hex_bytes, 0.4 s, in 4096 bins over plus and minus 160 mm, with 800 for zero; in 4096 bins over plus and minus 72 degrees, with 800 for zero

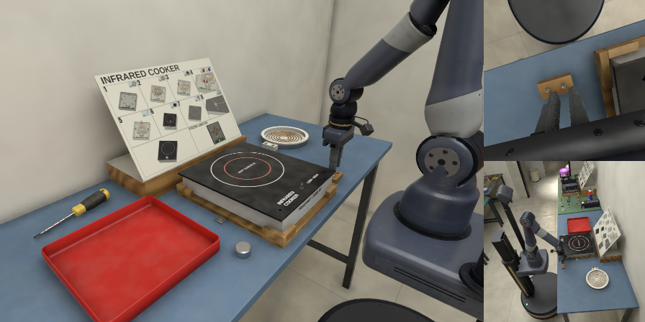R 279 418 805, 0 100 -1, -63 -1 -77, 16. Base. Camera 466, 0 45 89, 100 0 0

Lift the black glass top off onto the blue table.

5EE86C6685987FA800CD8800800800
